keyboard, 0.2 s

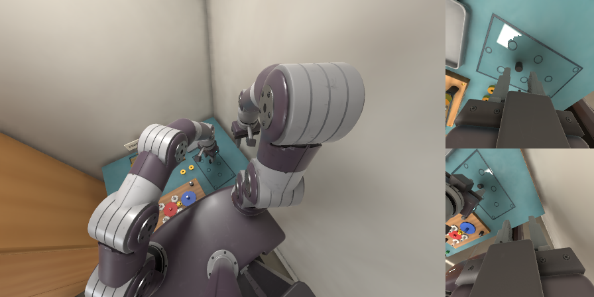R 84 521 349, 1 100 0, 97 -1 26, 36. L -69 700 376, 1 100 0, 80 -1 -60, 36. Base. Camera 766, 0 85 52, 100 0 0

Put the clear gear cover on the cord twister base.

L> a1 f19
